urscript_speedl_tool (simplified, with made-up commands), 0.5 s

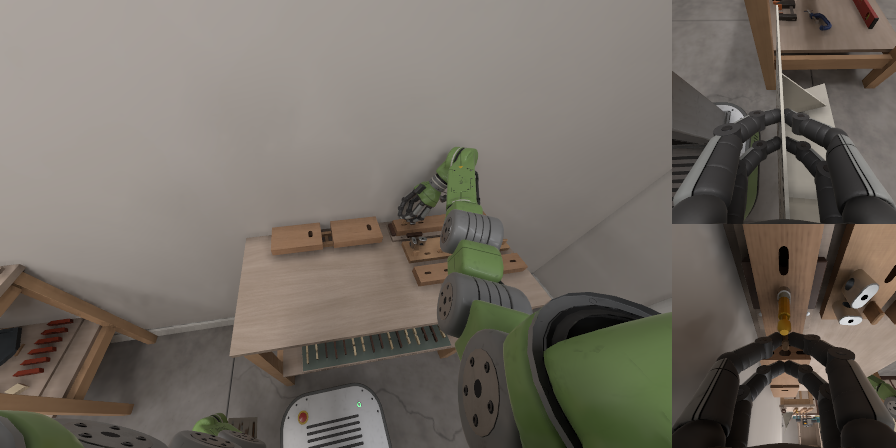R 254 601 567, -49 87 -8, 17 1 -99, 2, tips 19 -7 147, 18 11 146, -18 6 145, -18 -5 145. L -329 1032 -204, 9 71 -70, -99 2 -11, 0, tips 19 3 145, 18 -9 145, -18 -9 145, -18 4 145. Base. Camera 1554, 0 75 66, 100 0 0

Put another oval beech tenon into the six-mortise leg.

right: speedl(in_tool([0.011, 0.001, 0.020, 0.00, 0.00, 0.00]), a=5)
right: rq_move(255)
right: set_thumb([0.000, 0.000, 0.000])
right: set_index([0.000, 0.000, 0.000])
right: set_middle([0.000, 0.000, 0.000])
right: set_ring([0.000, 0.000, 0.000])
left: speedl(in_tool([0.000, 0.000, 0.000, 0.00, 0.00, 0.00]), a=5)
left: rq_move(255)
left: set_thumb([-0.002, 0.000, 0.000])
left: set_index([0.000, 0.000, 0.000])
left: set_middle([0.000, 0.000, 0.000])
left: set_ring([0.000, 0.000, 0.002])
set_base([0.000, 0.000, 0.000])
